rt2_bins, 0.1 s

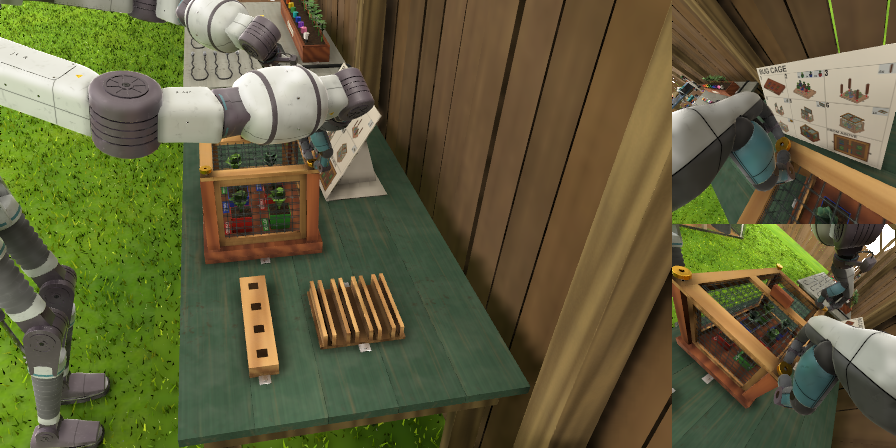R 793 -177 250, 0 0 -100, -26 97 0, 9, tips 23 36 133, 26 77 135, 9 54 83. L 785 175 248, -1 0 -100, -62 -78 0, 9, tips 24 -36 133, 26 -77 135, 9 -54 83. Base. Camera 576 -1374 939, 18 80 -58, 98 -20 3

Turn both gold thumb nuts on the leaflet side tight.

0 128 127 128 128 129 92 255 128 128 128 128 128 128 128 128 128 129 128 128 129 128 88 255 128 128 128 128 128 128 128 128 126 128 128 128
